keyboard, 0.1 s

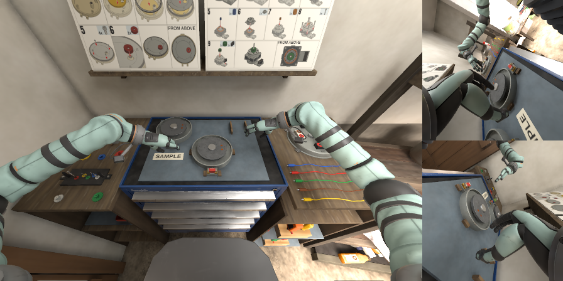R 186 421 433, -20 92 34, -98 -21 -1, 54, tips 13 6 104, 17 72 105, 4 72 105. L -156 410 343, 20 93 32, -98 21 0, 33, tips 13 -8 104, 13 -71 105, 6 -37 62. Base. Head 0 45. Camera 543, 0 72 69, 100 0 0

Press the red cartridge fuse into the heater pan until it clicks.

esc
